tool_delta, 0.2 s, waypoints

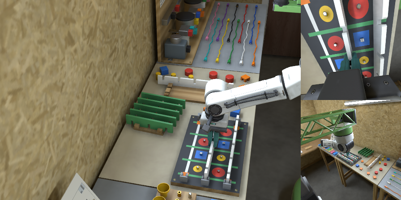R 187 1026 1139, 0 100 -1, 96 0 -27, 9. Base. Camera 1081, -3 59 81, 100 4 0

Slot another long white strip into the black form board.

R500500505500502500491 B500500500
